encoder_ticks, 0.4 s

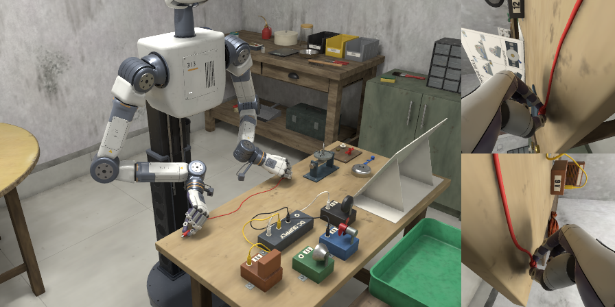R joints -11 28 -52 111 -53 -96 41, 314 -250 19, 4 -77 -64, 100 -1 7, 0, tips 13 37 124, 19 57 126, 7 44 70, -10 41 62, -21 40 56. L joints -16 30 -45 113 -53 -90 41, 315 284 15, 4 77 -64, -100 -1 -7, 0, tips 12 -36 123, 16 -57 126, 7 -44 69, -10 -40 61, -21 -40 55. Torso joints 832. Base. Camera 1298 -981 937, -64 62 -46, 70 72 -2
1924,2362,1452,3316,1440,956,2514,0,13,37,124,19,57,126,7,44,70,-10,41,62,-21,40,56,1868,2387,1533,3329,1440,1027,2510,0,12,-36,123,16,-57,126,7,-44,69,-10,-40,61,-21,-40,55,832,0,0,2048

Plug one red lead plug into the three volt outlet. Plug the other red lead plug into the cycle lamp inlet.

1939,2362,1528,3471,1523,923,2524,0,17,45,122,17,46,123,7,44,65,-10,41,57,-21,40,52,1860,2374,1597,3459,1501,1004,2546,0,17,-45,121,18,-46,122,7,-44,64,-10,-41,58,-22,-41,52,833,0,0,2048
